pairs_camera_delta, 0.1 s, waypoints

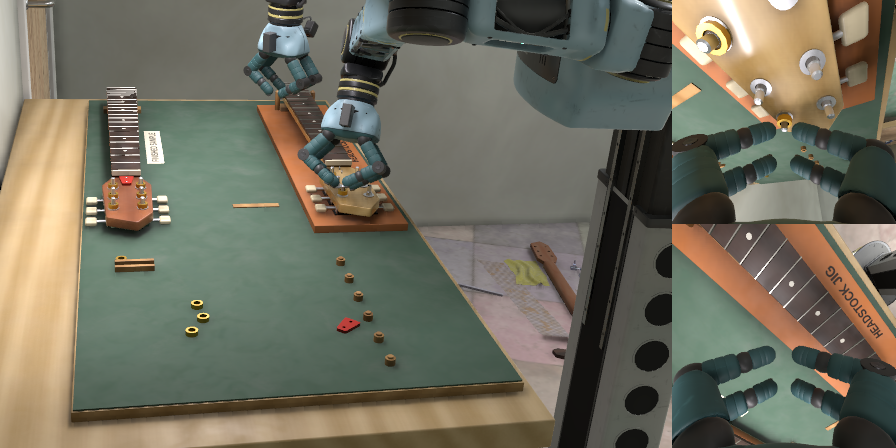R -95 -218 1666, -7 91 40, 84 27 -47, 13, tips 19 -15 109, 19 15 109, -19 14 109, -19 -14 109. L 4 -45 1383, -19 98 -4, 96 17 -23, 13, tips 19 14 109, 19 -15 109, -19 -15 109, -19 14 109. Base. Camera 574, 7 -91 -40

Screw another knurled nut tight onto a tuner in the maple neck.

R: position x=+0 y=+0 z=-1 rotation rx=+0.2 ry=-0.1 rz=+0.3 grip=+1 thumb thumb_x=+0 thumb_y=+0 thumb_z=+0 index index_x=+0 index_y=+0 index_z=+0 middle middle_x=+0 middle_y=+0 middle_z=+0 ring ring_x=+0 ring_y=+0 ring_z=+0 | L: position x=+20 y=+1 z=+2 rotation rx=+3.5 ry=-46.2 rz=-20.4 grip=+1 thumb thumb_x=+0 thumb_y=+1 thumb_z=+0 index index_x=+0 index_y=+0 index_z=+0 middle middle_x=+0 middle_y=+1 middle_z=-1 ring ring_x=+0 ring_y=+0 ring_z=-1 | base forward=+0 left=+0 turn_left=+0.0
